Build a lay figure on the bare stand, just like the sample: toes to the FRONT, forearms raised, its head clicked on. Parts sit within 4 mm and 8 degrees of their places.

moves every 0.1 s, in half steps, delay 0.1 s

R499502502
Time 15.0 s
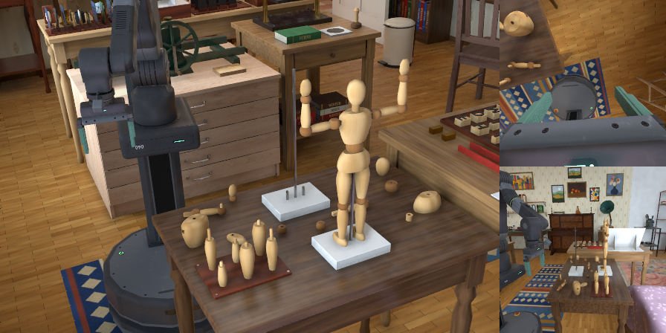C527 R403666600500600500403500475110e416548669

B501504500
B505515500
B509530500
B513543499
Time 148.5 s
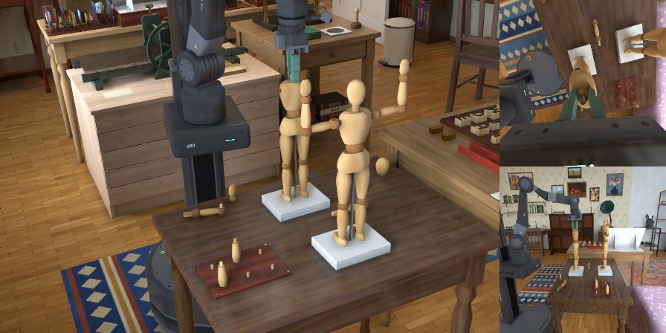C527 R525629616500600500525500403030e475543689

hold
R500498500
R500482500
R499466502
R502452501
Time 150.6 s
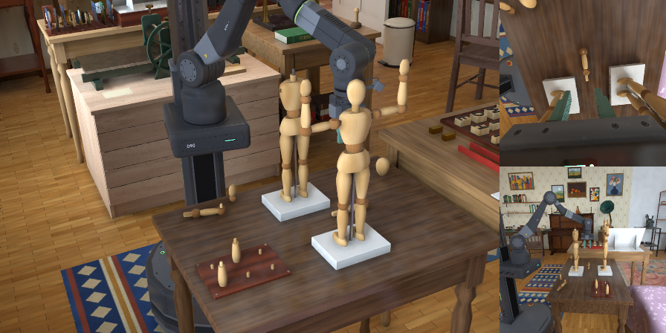C527 R559677605500600500540500408040e511567665

R520618502500494500500
R516608502
R512592503499498498500
R508568502499498498500
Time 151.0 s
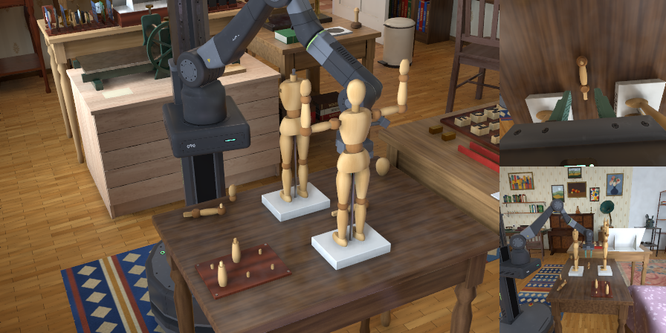C527 R564702605499600500543501410040e522580658

R502546501
R499522502
R498506501500500500500
hold
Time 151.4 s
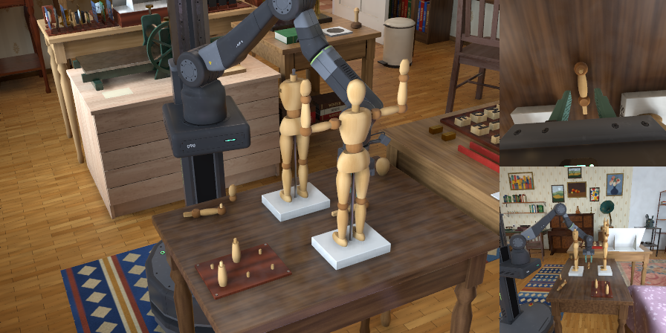C527 R565713606500600500543500410040e526587656

hold
R498514501
R498530501
R498538499
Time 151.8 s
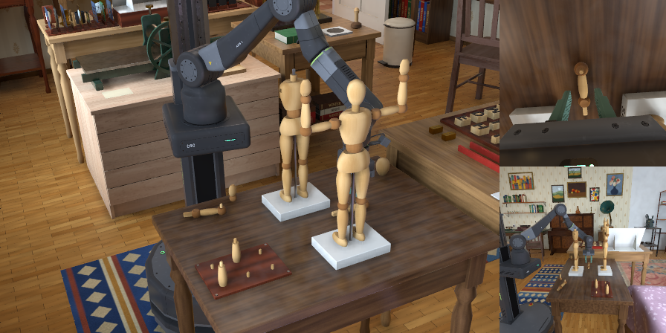C527 R565715606500600500543500410040e527587655

R498538499
R498532501
R498524501
R498516501
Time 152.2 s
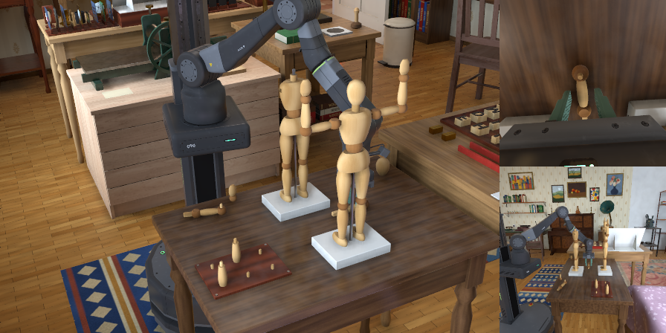C527 R565722605500600500543500410040e529593653

R498510501500500500474
hold
hold
hold
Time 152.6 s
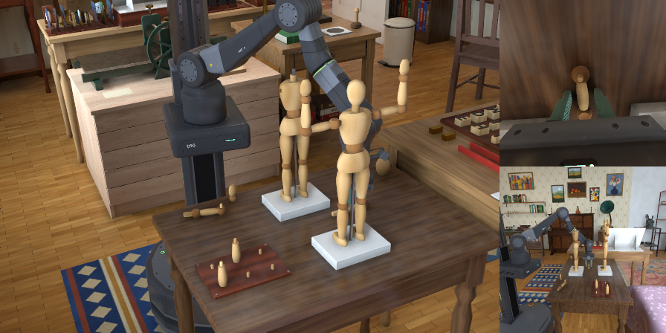C527 R565724605500600500543500410028e530594653

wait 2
R498498501
R498482501
R499462502
R501438504
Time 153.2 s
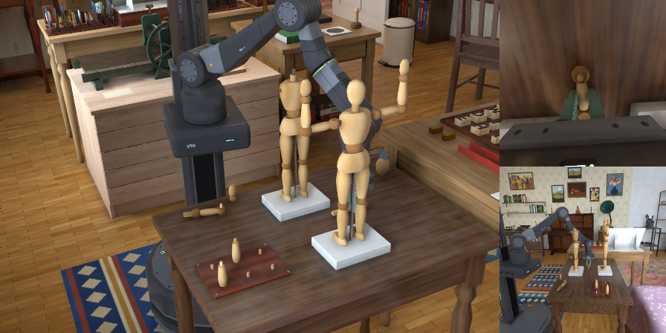C527 R565722605500600500543500410018e529593653

R504420509
R509400519
R515388529
R512384539500502500500
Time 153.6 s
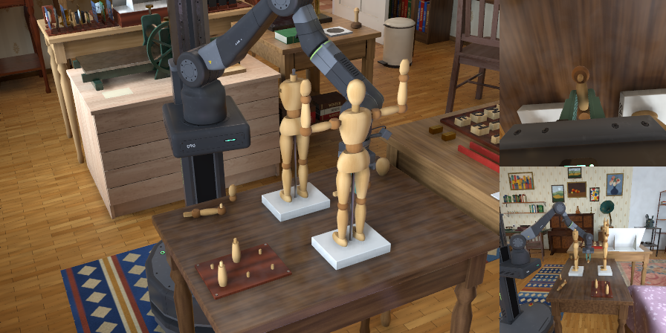C527 R566705607500600500543500410018e524582659

R508386544
R500388546
R491388545
R479388544
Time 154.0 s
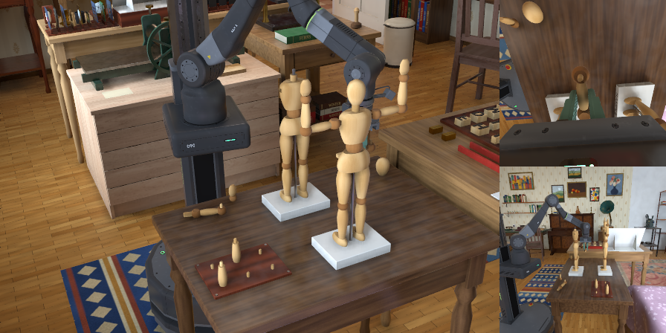C527 R568680616500600500543499410018e516568670

R472388542
R464388538
R458392532
R456402525502502501500
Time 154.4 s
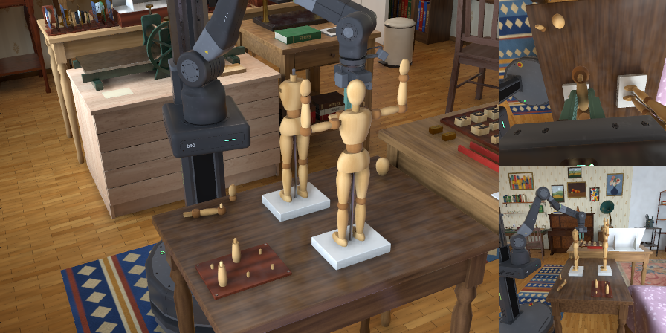C527 R563656625500600500543499410018e503555681

R455418519
R462444510
R468470501
R482488499
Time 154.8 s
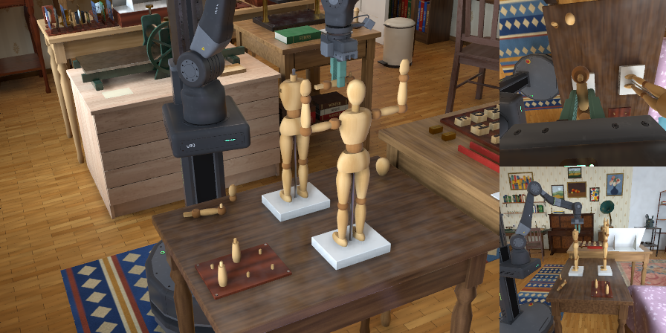C527 R554638629501600500542500409018e490548688

hold
hold
hold
hold
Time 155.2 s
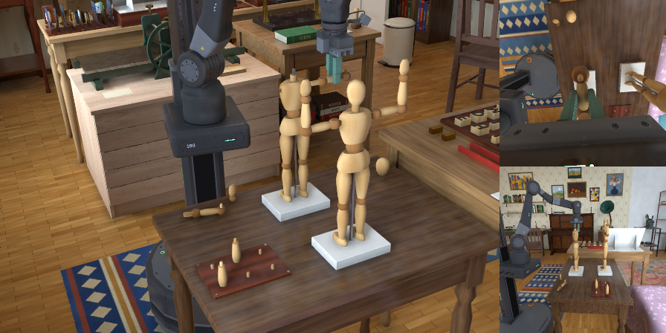C527 R552636629500600500542500409018e489547688

hold
R496502499
hold
R498502501
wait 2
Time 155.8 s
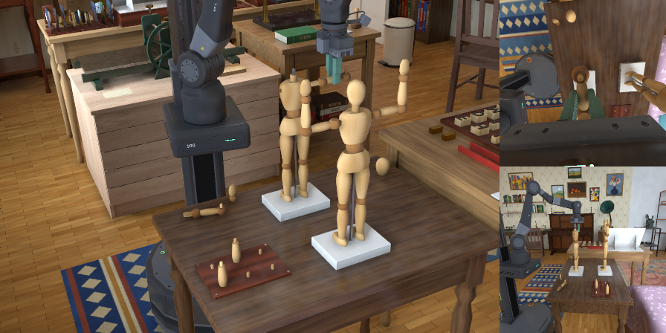C527 R552637629500600500542500409018e489547688

R498500501498500499490
R494500498
R490500497
R488502497
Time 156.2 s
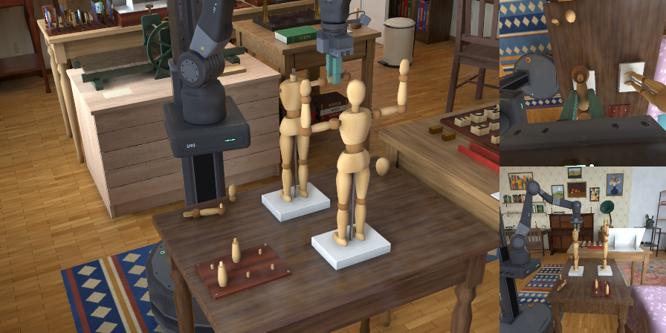C527 R552637629500600500542500409018e488547688

R490502499
R490500497
R488500497
R488500497
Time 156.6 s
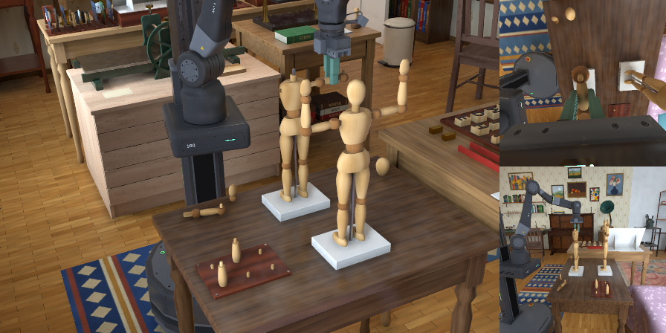C527 R550637628500600500542500409017e488547688

R490500497
hold
R496502501
hold
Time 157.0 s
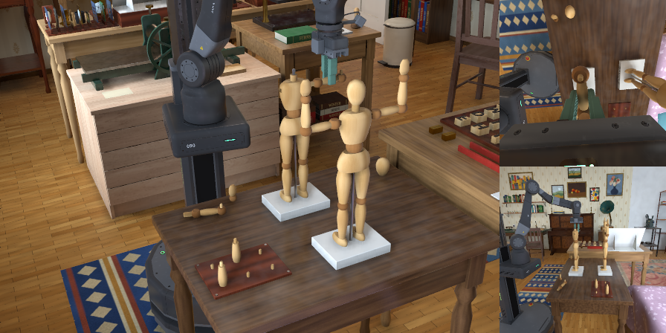C527 R549637627500600500542500409017e487547688

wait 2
R494500498
R490500497
R488502497
R488502497
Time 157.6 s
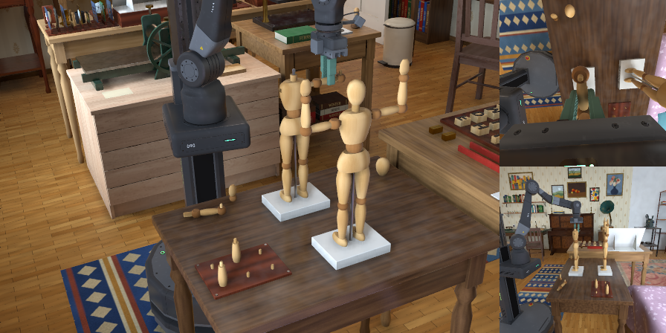C527 R548637627500600500542500409017e487546688

R488502497
R488502497
R488502497
R490502497
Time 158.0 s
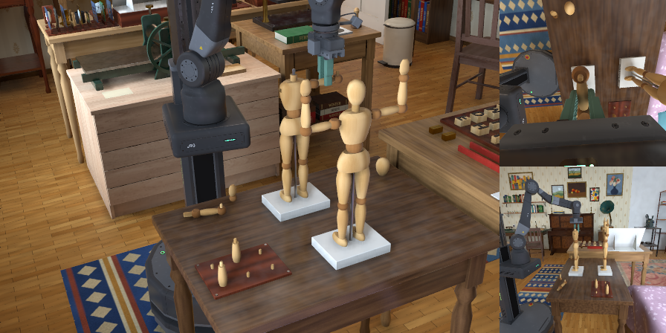C527 R546637626500600500542500409017e486546688

hold
R496502499
hold
hold
R498502501501500498514
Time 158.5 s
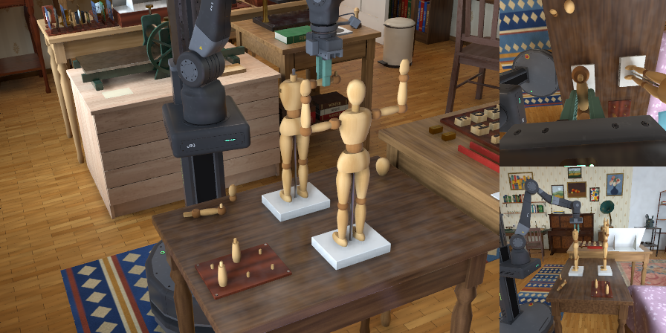C527 R545637625500600500542500409017e485546688

hold
hold
hold
R498498499
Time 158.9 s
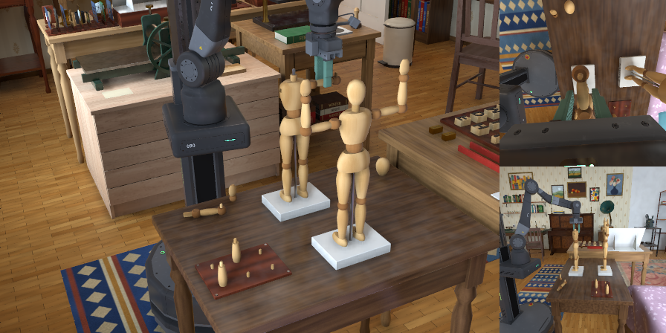C527 R545637625501600500542500409031e485546688

R498480501
R496460501
R489446503
R476440506501502498500
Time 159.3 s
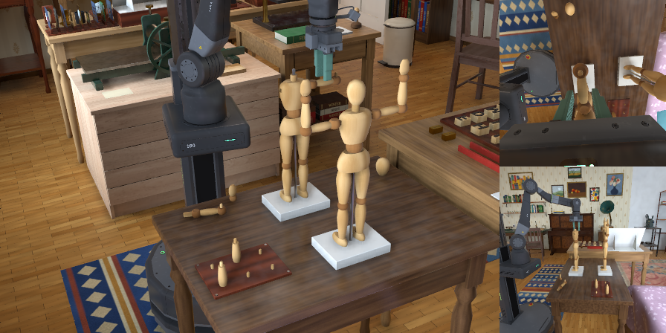C527 R545631625501600500542500409031e484545689

R443438509504506495500
R411446512504510493505
R390474513505512491500
R385506511505512489508
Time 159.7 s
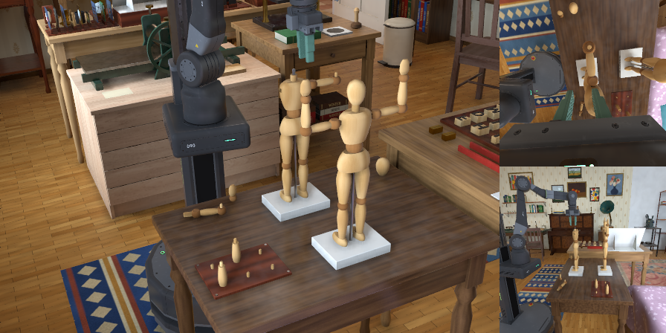C527 R531619627505600502537500407031e473542695

R389542504503512490500
R397570498502510492500
R409590491502508494500
R417600485502508494500
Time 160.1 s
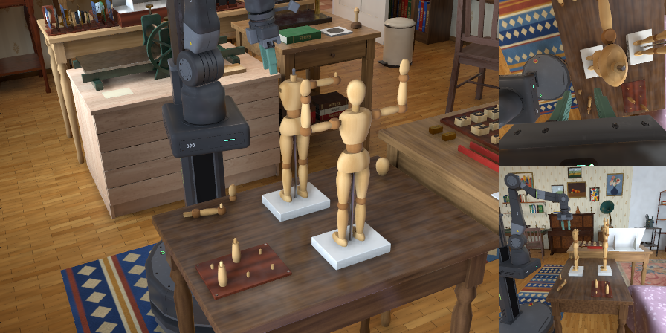C527 R508629628513599504529500404039e461540703

R424606481502506494500
R429608480501506496500
R432610477501506496500
R433610473501506496500
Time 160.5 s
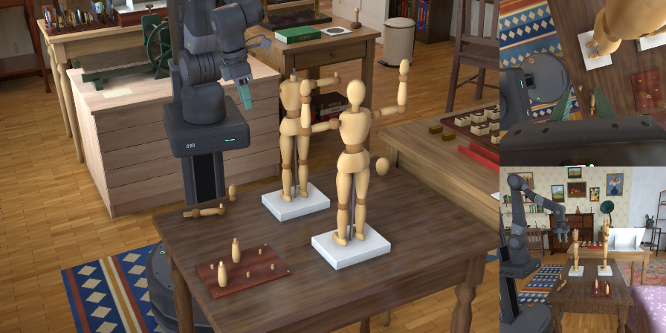C527 R492652624518598504524500403039e462541696

R434610469501506496500
R436610469499506498500
R438610470499506498500
R440610469499504496500
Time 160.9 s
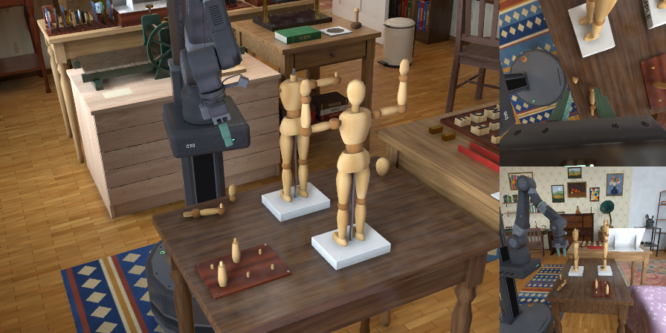C527 R478676617521598504520500402039e465546676

R441610467501504496500
R443608467501504498500
R450602471499504498500
R459592476499504498500
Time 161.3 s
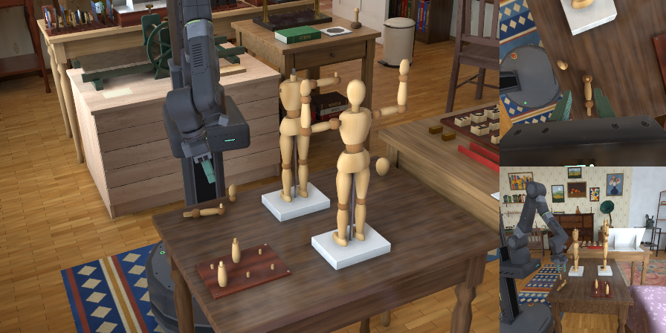C527 R465699610524597505517500401039e463558650

R473568484
R486546492500502500500
R496524499
hold
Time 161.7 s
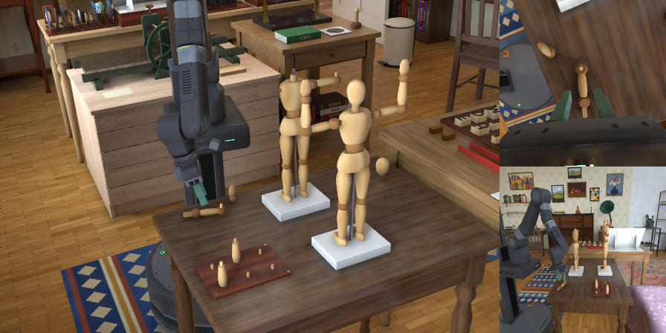C527 R460712607526597504515500401039e459569636

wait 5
R501500502
hold
hold
hold
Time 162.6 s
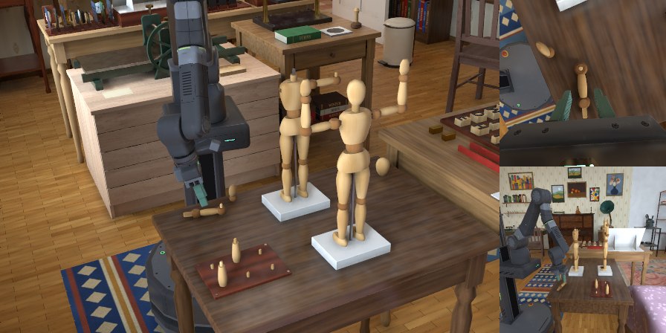C527 R461712607526597504515500401039e459569635

R506516502
R510530503
R512536503
R511536505
R509532505
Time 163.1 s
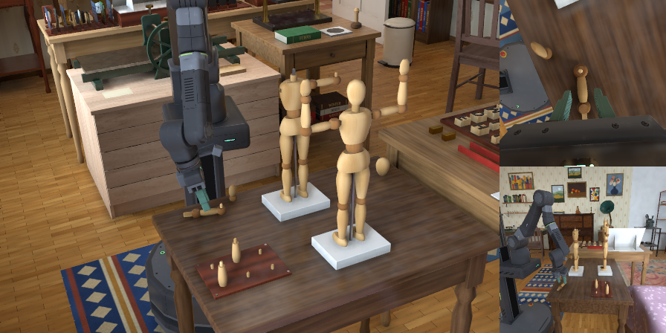C527 R462717607525597504515500401039e460573632

R506526502
R503516503
R501510502498500499475
hold
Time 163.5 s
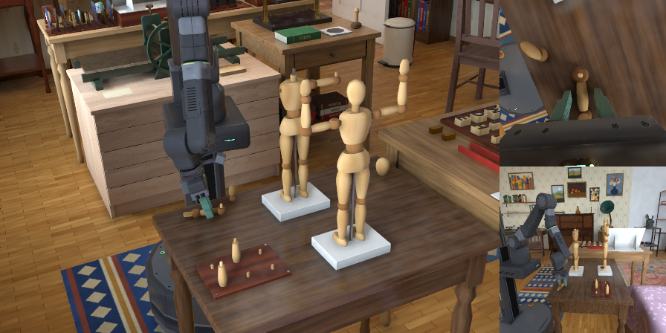C527 R464723607526597504515500401039e461577628

hold
R501502502
hold
hold
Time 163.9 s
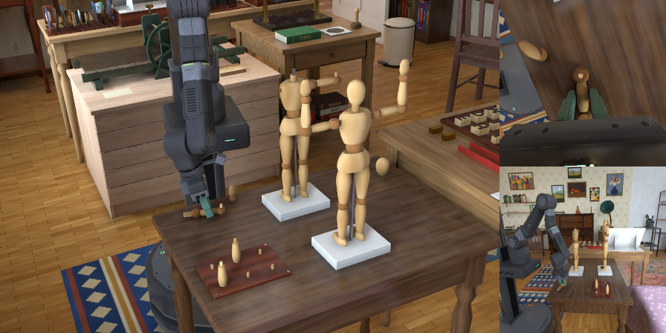C527 R464723607526597503515499401019e461577628

R499498502
R499482502
R502460501500502500500
R504434499500514500500
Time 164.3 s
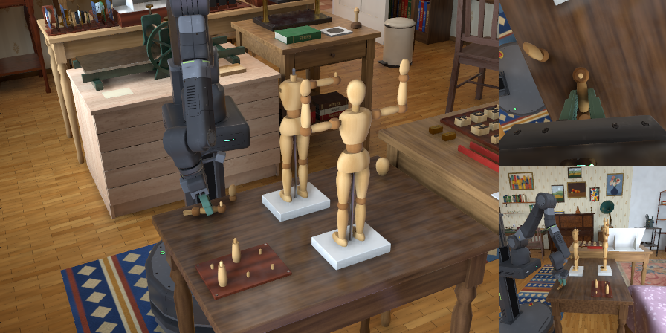C527 R464720607526597503515500401018e461576629

R509414496500528500500
R514398494500544500500
R517392490500554500500
R515392490500560500500
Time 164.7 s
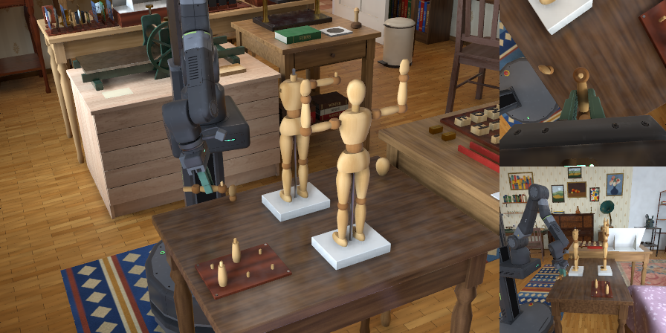C527 R466701606526597497490499401018e462562644

R514396487501562498500
R513402485501562498500
R509408484500564500500
R507414483500564500500
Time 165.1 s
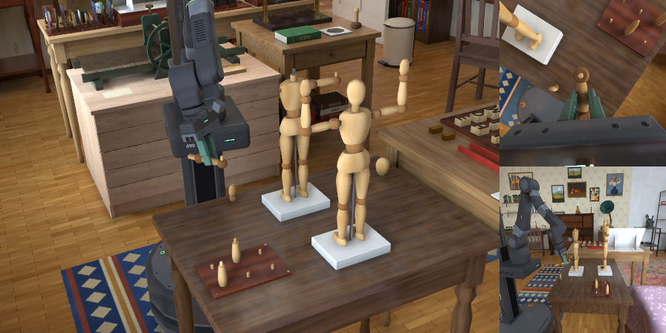C527 R469678603522597486447500415018e462549665

R505422481500564500500
R502432480501566498500
R502438478501566498500
R502446480500566500500
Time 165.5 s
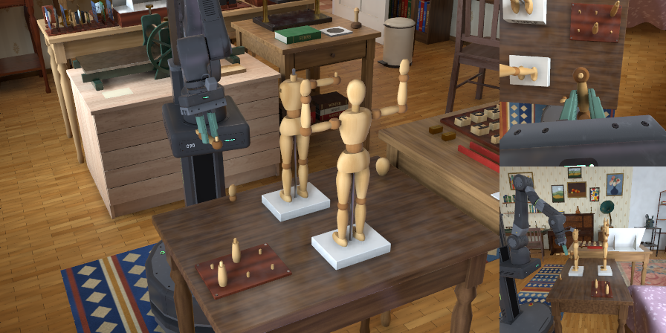C527 R469662598513597478413500450018e462544679

R503452480500566500500
R507458483498568499500
R513464489500568500500
R520468495500568500500
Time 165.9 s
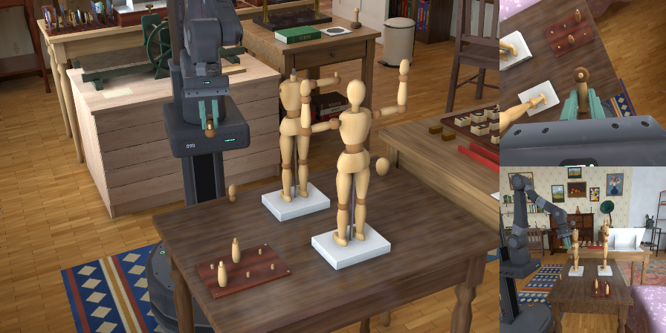C527 R471651594500597474400500498018e463543685

R527470501500568500500
R535470508498568499500
R544470514499570498500
R552470521501570498500
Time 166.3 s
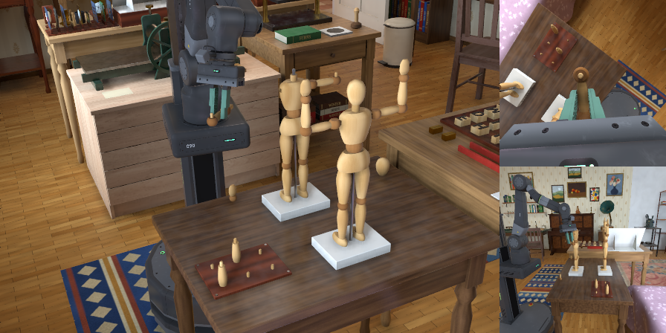C527 R477644595488596477412500547018e466543686

R558472525500570500500
R561474528500564500500
R558478529501556498500
R549484524501540498500
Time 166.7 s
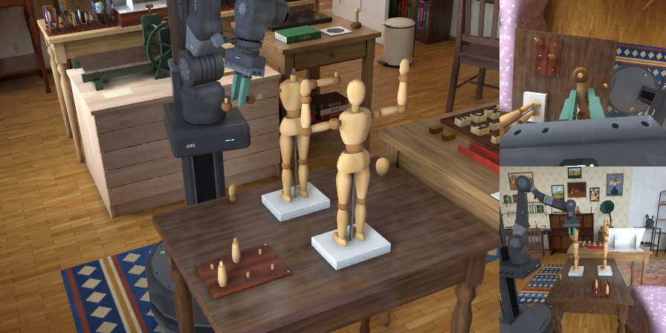C527 R490638600478596485444500583018e470543686

R536492519501524498500
R520498512
R505500505500502500500
hold
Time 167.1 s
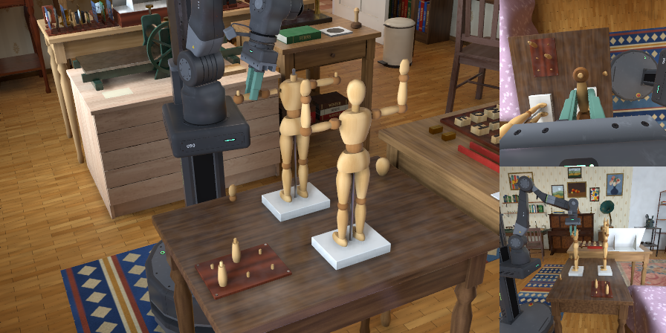C527 R497636603477597489458500591018e473544686

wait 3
R498502499
hold
R498502501
hold
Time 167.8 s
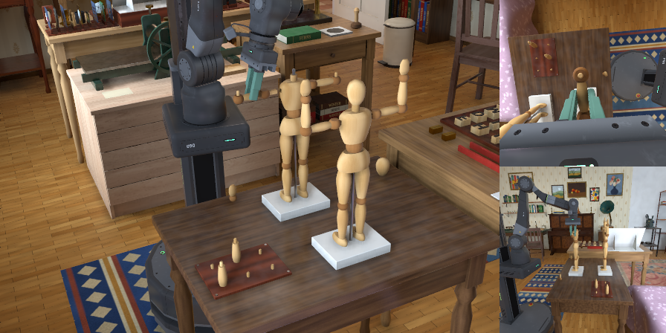C527 R497636603476597489458500591018e473544685

hold
hold
R499500502500502500490
R503500503
R507502504
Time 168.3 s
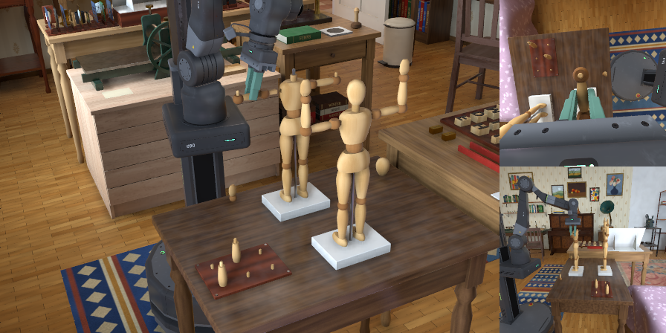C527 R496636603476597489458500591018e473544686

R507502506
R507502506
R507500506
R509500507
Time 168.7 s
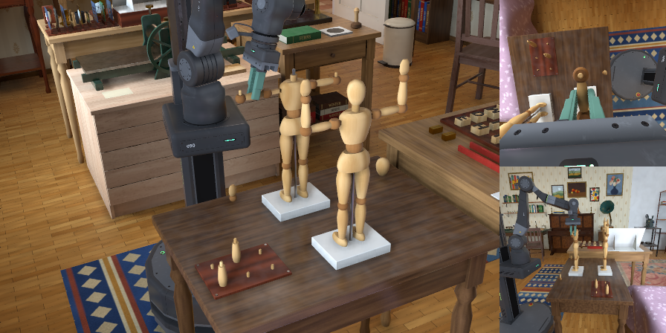C527 R498636604476597489458500591018e474544686

R509500507
R505502504
hold
hold
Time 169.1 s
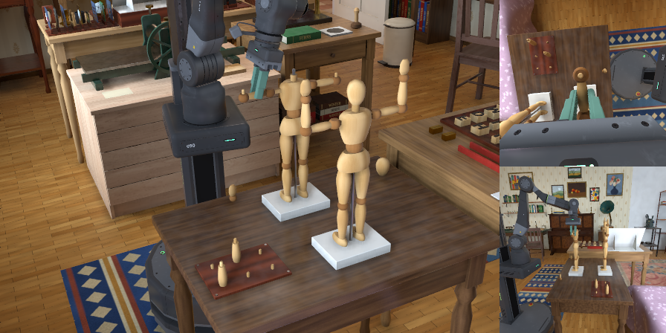C527 R500636605476596489459500591018e474544686

hold
R501500502
R503502503
R505502504
R507502506
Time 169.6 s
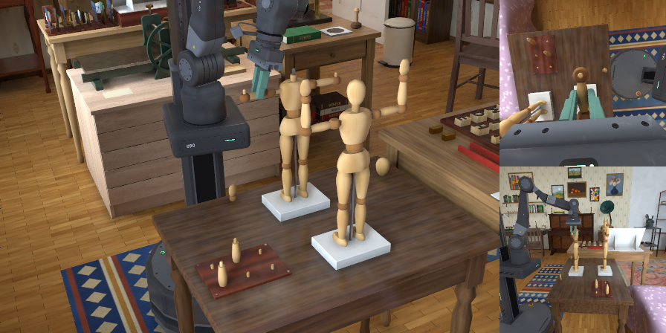C527 R501636605476597489459500591018e474544686

R509502507
R509502507
R507502504
R507502504
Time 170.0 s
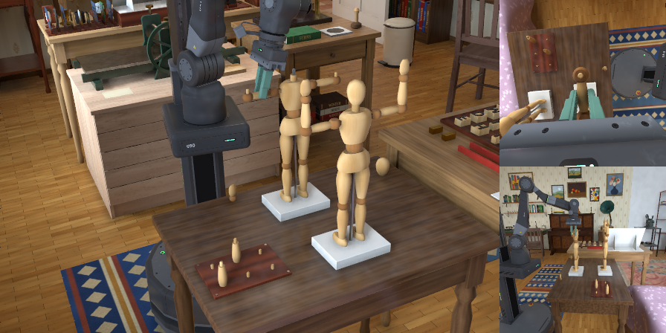C527 R503636606476597489459500591018e475544686

hold
R501500502
hold
hold
